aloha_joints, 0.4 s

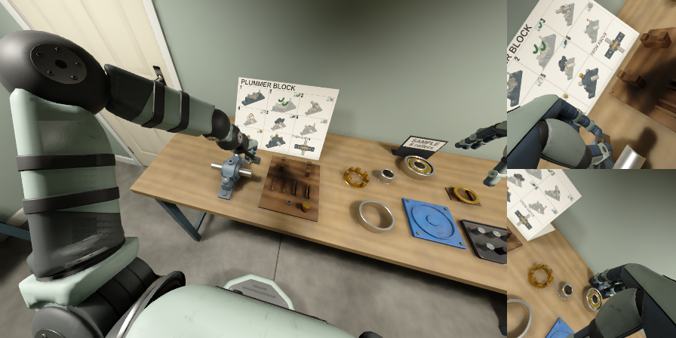R joints 169 58 47 103 80 -19 -52, 448 -357 343, 0 0 -100, 100 0 0, 81, tips 13 -10 103, 18 89 104, 3 90 105, -11 90 102. L joints 140 19 29 114 25 5 -17, 528 129 127, -1 -1 -100, -98 21 1, 6, tips 13 -25 105, 14 -50 105, 5 -38 53, -8 -36 47. Torso joints 721. Base. Head 14 52. Camera 127 17 598, 60 15 -79, 25 -97 0
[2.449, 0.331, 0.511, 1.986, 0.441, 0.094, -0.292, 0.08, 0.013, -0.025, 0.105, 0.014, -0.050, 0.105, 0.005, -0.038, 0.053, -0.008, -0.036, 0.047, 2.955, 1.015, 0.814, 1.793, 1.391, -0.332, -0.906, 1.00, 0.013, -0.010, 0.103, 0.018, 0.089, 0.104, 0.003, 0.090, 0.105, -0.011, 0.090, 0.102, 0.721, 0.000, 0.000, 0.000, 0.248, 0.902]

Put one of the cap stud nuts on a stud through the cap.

[2.394, 0.204, 0.506, 1.827, 0.715, 0.028, 0.188, 0.00, 0.015, -0.037, 0.101, 0.015, -0.039, 0.101, 0.005, -0.038, 0.052, -0.008, -0.035, 0.047, 2.956, 1.015, 0.814, 1.793, 1.391, -0.332, -0.905, 1.00, 0.013, -0.010, 0.103, 0.018, 0.089, 0.104, 0.003, 0.090, 0.105, -0.011, 0.090, 0.102, 0.721, 0.000, 0.000, 0.000, 0.248, 0.902]
